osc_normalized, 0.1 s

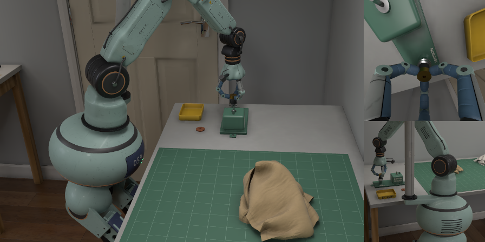R 305 363 855, 1 0 -100, -74 67 0, 22, tips 0 -19 132, 16 9 132, -17 10 132. Base. Camera 669 -1220 1549, -31 84 -44, 95 32 -5

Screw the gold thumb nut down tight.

[0.000, 0.000, 0.000, 0.005, 0.009, -0.331, 0.90, 0.000, 0.000, 0.000, 0.000, 0.000, 0.000, 0.000, 0.000, 0.000, 0.000, 0.000, 0.000]
